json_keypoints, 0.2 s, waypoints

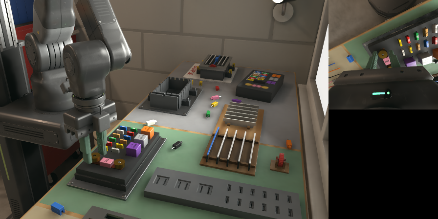R 347 -250 61, 0 0 -100, 33 94 0, 33. Base. Camera 697 -773 466, -29 85 -43, 95 33 0
{"arm": {"points": [347.3, -250.1, 180.5, 338.1, -275.0, 60.6, 355.4, -224.9, 60.5]}, "base": [0.0, 0.0, 0.000]}

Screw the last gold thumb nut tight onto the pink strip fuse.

{"arm": {"points": [346.3, -249.1, 181.0, 339.8, -278.8, 61.2, 352.2, -221.0, 60.8]}, "base": [-0.1, -0.1, 0.000]}
